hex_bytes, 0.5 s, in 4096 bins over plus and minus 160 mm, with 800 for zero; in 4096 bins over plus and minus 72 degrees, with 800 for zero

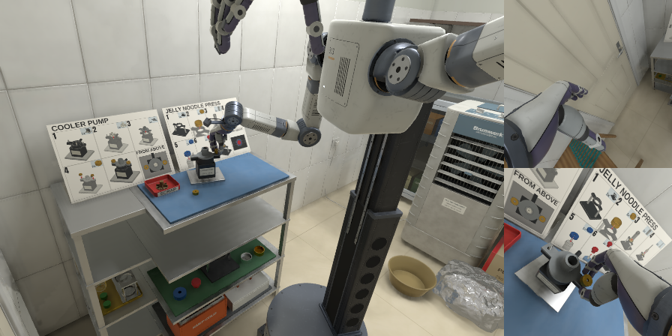R -118 537 1165, 0 100 1, -54 -1 84, 25, tips 14 27 124, 24 68 125, 6 67 125, -10 40 59, -22 41 53. L 25 30 377, 0 100 0, 98 0 22, 96, tips 15 12 123, 21 -106 124, 4 -106 125, -13 -107 122, -28 -104 102. Camera 676, 3 47 88, 100 -6 0

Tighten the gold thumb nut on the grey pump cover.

7EC8038087FD7FD584F818219007B07F178E7DB8007937D88017FC80B80B7F781F8087FE800800800800000800800800800800800800800800800800800800800800
